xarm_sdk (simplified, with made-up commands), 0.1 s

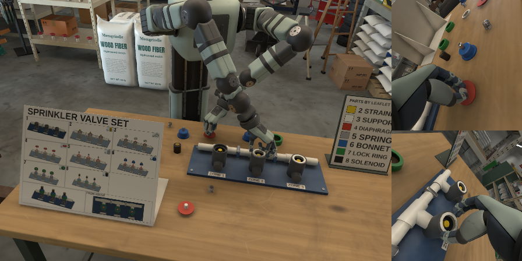R 554 34 96, 0 0 -100, 62 78 0, 44, tips 12 9 105, 20 66 105, 5 66 106, -8 34 55. L 309 -49 24, 0 -1 -100, -36 93 -1, 6, tips 13 -28 105, 20 -47 106, 5 -48 106, -9 -34 56. Base. Camera 1171 -449 707, -76 30 -58, 33 94 4
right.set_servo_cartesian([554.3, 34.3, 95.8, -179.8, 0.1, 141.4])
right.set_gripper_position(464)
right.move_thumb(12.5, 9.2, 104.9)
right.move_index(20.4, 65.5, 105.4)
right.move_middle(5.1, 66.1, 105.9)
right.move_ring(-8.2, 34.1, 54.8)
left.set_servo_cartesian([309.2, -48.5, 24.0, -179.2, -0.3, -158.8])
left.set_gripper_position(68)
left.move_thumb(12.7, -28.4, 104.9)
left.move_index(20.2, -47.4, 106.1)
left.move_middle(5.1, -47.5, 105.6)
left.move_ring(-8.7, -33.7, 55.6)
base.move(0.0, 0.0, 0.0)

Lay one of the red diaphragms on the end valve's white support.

right.set_servo_cartesian([554.1, 34.3, 95.9, -179.7, 0.1, 141.4])
right.set_gripper_position(537)
right.move_thumb(12.5, 5.9, 104.9)
right.move_index(20.4, 69.7, 105.4)
right.move_middle(5.1, 69.3, 105.8)
right.move_ring(-8.2, 34.1, 54.9)
left.set_servo_cartesian([309.1, -48.3, 23.8, -179.2, -0.3, -158.8])
left.set_gripper_position(0)
left.move_thumb(12.7, -31.3, 103.9)
left.move_index(19.9, -46.1, 105.3)
left.move_middle(5.0, -45.0, 105.3)
left.move_ring(-8.7, -33.7, 55.7)
base.move(0.0, -0.1, 0.0)
